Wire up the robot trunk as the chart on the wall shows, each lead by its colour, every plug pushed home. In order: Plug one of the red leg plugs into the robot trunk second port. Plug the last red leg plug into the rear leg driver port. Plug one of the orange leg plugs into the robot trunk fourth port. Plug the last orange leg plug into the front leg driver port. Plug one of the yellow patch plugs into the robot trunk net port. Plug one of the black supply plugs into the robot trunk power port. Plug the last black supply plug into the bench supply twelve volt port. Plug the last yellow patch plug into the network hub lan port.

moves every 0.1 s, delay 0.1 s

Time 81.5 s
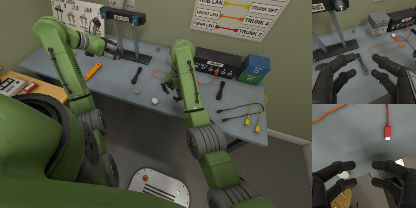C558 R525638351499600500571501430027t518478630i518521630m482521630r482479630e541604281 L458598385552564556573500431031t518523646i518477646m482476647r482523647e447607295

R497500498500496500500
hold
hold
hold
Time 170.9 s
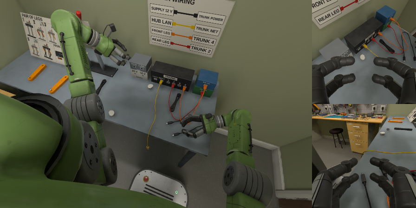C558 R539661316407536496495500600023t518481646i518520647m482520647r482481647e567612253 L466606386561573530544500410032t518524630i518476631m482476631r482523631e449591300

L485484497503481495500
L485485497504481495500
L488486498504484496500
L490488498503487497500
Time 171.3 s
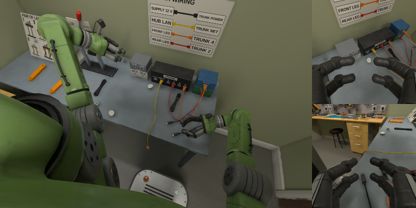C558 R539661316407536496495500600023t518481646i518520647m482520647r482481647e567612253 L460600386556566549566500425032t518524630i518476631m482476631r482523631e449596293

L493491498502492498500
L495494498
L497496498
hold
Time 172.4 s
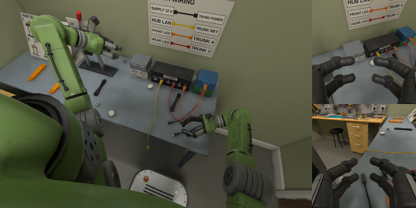C558 R539661316407536496495500600023t518481646i518520647m482520647r482481647e567612253 L457596385553564556573500432032t518524630i518476631m482476631r482523631e448598290

hold
R496509499r500499500 L501499499
R491519499e497518500 Le501500501
R488527498e496522500
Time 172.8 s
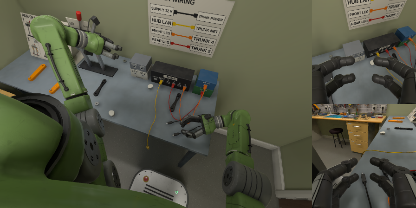C558 R538663316407536496495500600023t518481646i518520647m482520647r482481647e567612253 L457596385553564556573500432032t518524630i518476631m482476631r482523631e449598291

R488530498e497519501 Le499501502
R491526498e498514502 Le500499501
R494519498500500499500
R497510498
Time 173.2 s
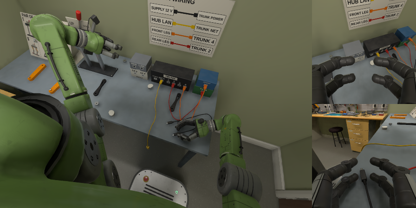C558 R534674316407536495495500600023t518481646i518520647m482520647r482480647e566620253 L457596385553564556573500432032t518524630i518476631m482476631r482523631e449598291

hold
hold
R501500499t500502500i500497500m500497500r500503500
Rt500505500i500495500m500495500r500506500
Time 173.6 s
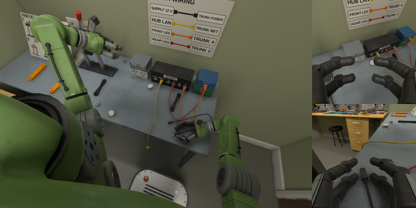C558 R533676315407536495495500600023t518481646i518520647m482520647r482480647e565621253 L457596385553564556573500432032t518524630i518476631m482476631r482523631e449598291

Ri500495500m500494500
Rt500505500i500495500m500494500r500506500
Rt500505500i500495500m500494500r500506500
Rt500505500i500495500m500493499r500506500
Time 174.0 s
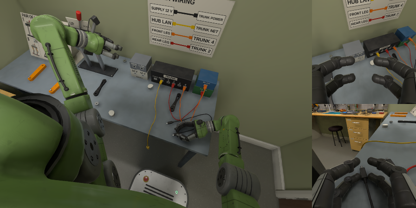C558 R534675316407536495495500600012t518486646i518514647m482515647r482486647e565621253 L457596385553564556573500432032t518524630i518476631m482476631r482523631e449598291

Rt500505500i500494500m500498499r500501499
Rt500505500i500494500r500501499
Rt500505500i500494500
Rt500502499i500496498m500494498r500506498
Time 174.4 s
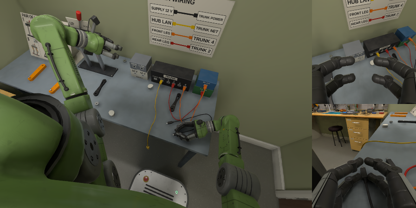C558 R534675316407536495495500600000t518493647i518508647m482514647r482487647e566621253 L457596385553564556573500432032t518524630i518476631m482476631r482523631e449598291

Rt500510494i500483490m500480491r500519491
Rt500520488i500470480m500466481r500533481
Rt500527482i500462471m500457471r500542471
Rr500541471
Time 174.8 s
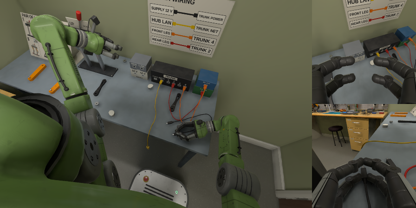C558 R534676315407536495495500600000t518495645i518505645m482512646r482489646e565621253 L457596385553564556573500432032t518524630i518476631m482476631r482523631e449598291

Rm500459472
R500498499
R500493501
R500485505
R501477509
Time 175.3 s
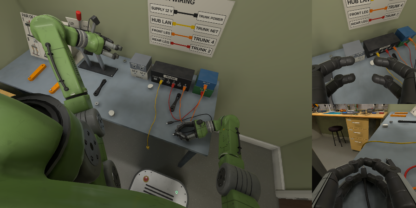C558 R534675316407536495495500600000t518495645i518505645m482511646r482489646e565621253 L457596385553564556573500432032t518524630i518476631m482476631r482523631e449598291

R502472512
R502469517500504501500
R502469522500509501500
R503471527501514500500
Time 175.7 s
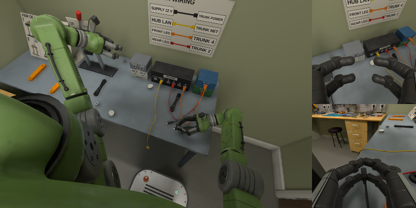C558 R534664321407536497497500600000t518495645i518505645m482511646r482489646e566616255 L457596385553564556573500432032t518524630i518476631m482476631r482523631e449598290

R504474529501517500500
R504477532500519500500
R504481533500519501500
R503484535501519501500
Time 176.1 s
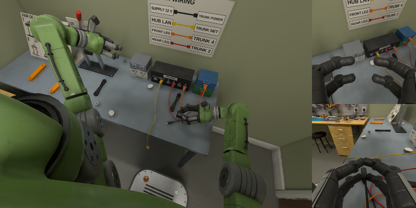C558 R535654334409537517519500598000t518495645i518505645m482511646r482489646e565615253 L457596385553564556573500432032t518524630i518476631m482476631r482523631e449598291

R503486536501519500500
R503487535500519500500
R503488533500520500500
R503490528501520500500
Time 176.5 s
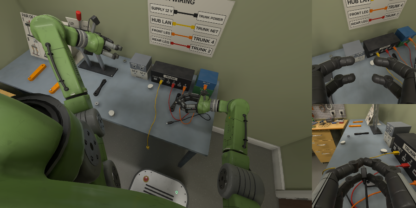C558 R537648350416536540543500590000t518495645i518505645m482511646r482489646e564615252 L457596385553564556573500432032t518524630i518476631m482476631r482523631e449598290

R502492523501519500500
R501494516501516500500
R501495511501513500500
R501497506500508500500
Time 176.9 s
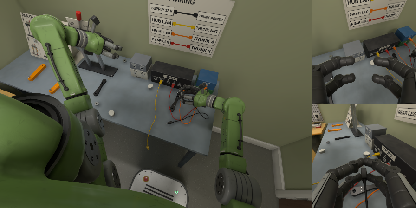C558 R538644361428536560564500577000t518495645i518505645m482511646r482489646e561616249 L457596385553564556573500432032t518524630i518476631m482476631r482523631e449598291

hold
hold
hold
hold
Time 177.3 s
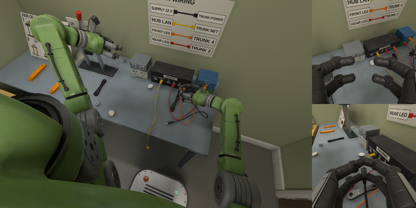C558 R538644363433536565570500572000t518495645i518505645m482511646r482489646e560616247 L457596385553564556573500432032t518524630i518476631m482476631r482523631e449598290

hold
B500502500
B500504500
B499506500
B499507500
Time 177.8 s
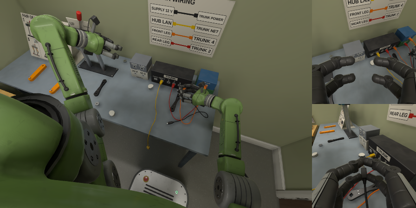C558 R538644363433536565570500572000t518495645i518505645m482511646r482489646e560616247 L457596385553564556573500432032t518524630i518476631m482476631r482523631e448598291

B499508500
B499509500
B498510500
B498510500
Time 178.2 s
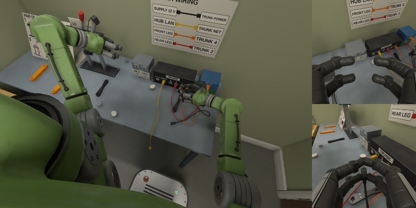C558 R538644362433536565570500572000t518495645i518505645m482511646r482489646e561616247 L457596385553564556573500432032t518524630i518476631m482476631r482523631e449598290

B499510500
B499511500
B499511499
B498510499
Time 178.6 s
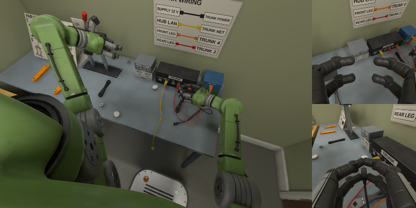C558 R538644363433536565570500572000t518495645i518505645m482511646r482489646e561616247 L457596385553564556573500432032t518524630i518476631m482476631r482523631e449598290

B499509500
B499508500
B499507500
B499506500
